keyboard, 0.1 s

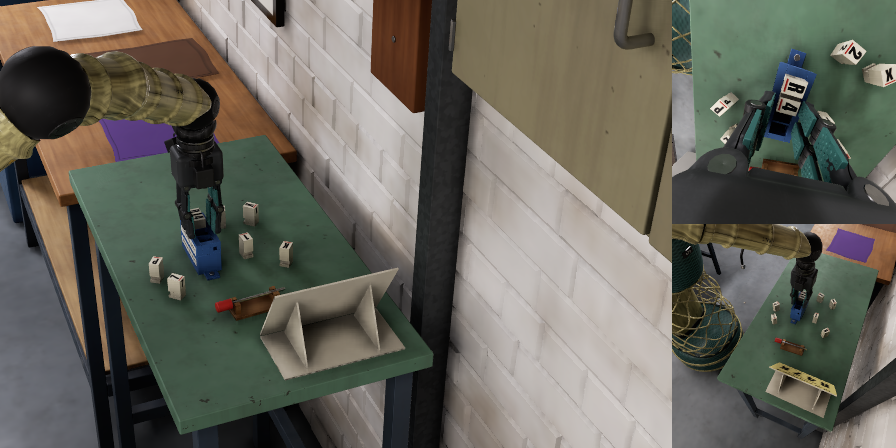R -221 1083 1672, 1 100 -1, 92 0 39, 34. Camera 1166, 1 54 84, 100 -2 0

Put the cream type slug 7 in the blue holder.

> a1 r6 s2 z8
